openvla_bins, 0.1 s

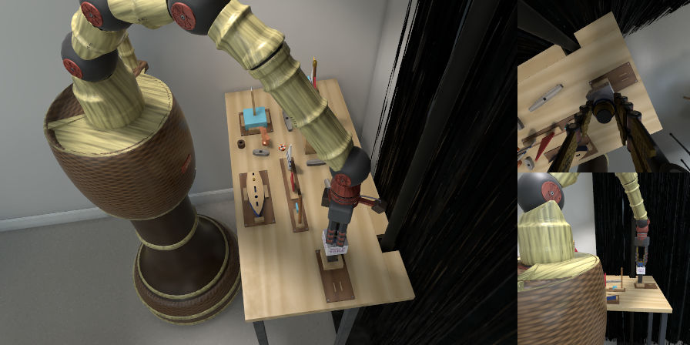R 203 152 1010, 7 60 80, -31 77 -55, 39. Camera 1098, -7 -60 -80

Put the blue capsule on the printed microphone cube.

128 128 128 128 128 128 94
